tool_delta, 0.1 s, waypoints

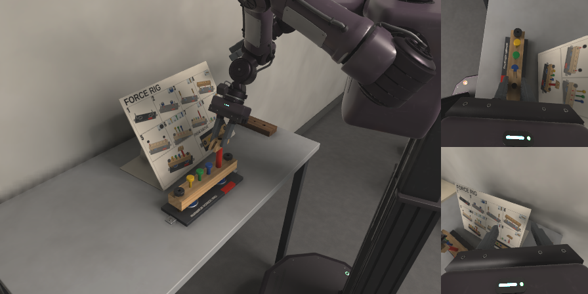R 62 365 1138, -82 57 2, 3 0 100, 70. L 21 520 811, -28 88 -38, -80 0 60, 25. Base. Camera 684, 3 55 83, 100 -5 0

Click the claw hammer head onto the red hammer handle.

R500500500500500499500 L500501500500501500510 B501501500
